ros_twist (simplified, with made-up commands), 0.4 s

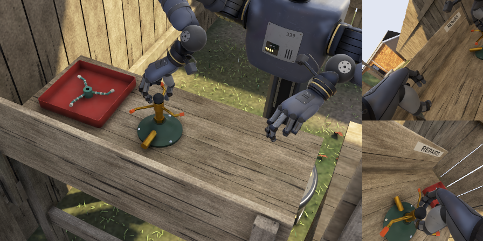R 531 -212 150, 0 0 -100, 64 -77 0, 35, tips 16 22 124, 24 71 125, 6 72 125, -9 39 64, -21 38 58. L 511 169 201, 33 -9 -94, -87 36 -34, 44, tips 15 -18 124, 24 -76 125, 6 -76 126, -10 -40 66, -22 -39 60. Camera 1260 359 980, -59 -39 -71, -56 83 1

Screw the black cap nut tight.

right_twist: {linear: {x: -0.001, y: 0.001, z: -0.001}, angular: {x: -0.01, y: 0.00, z: 1.98}}
right_gripper: {position: 0.035}
right_thumb: {thumb_x: 0.000, thumb_y: 0.000, thumb_z: 0.000}
right_index: {index_x: 0.000, index_y: 0.000, index_z: 0.000}
right_middle: {middle_x: 0.000, middle_y: 0.000, middle_z: 0.000}
right_ring: {ring_x: -0.003, ring_y: 0.002, ring_z: 0.002}
right_little: {little_x: -0.001, little_y: 0.004, little_z: 0.004}
left_twist: {linear: {x: 0.000, y: 0.000, z: 0.000}, angular: {x: 0.00, y: 0.00, z: 0.00}}
left_gripper: {position: 0.044}
left_thumb: {thumb_x: 0.000, thumb_y: 0.000, thumb_z: 0.000}
left_index: {index_x: 0.000, index_y: 0.000, index_z: 0.000}
left_middle: {middle_x: 0.000, middle_y: 0.000, middle_z: 0.000}
left_ring: {ring_x: 0.000, ring_y: 0.000, ring_z: 0.000}
left_little: {little_x: 0.000, little_y: 0.000, little_z: 0.000}
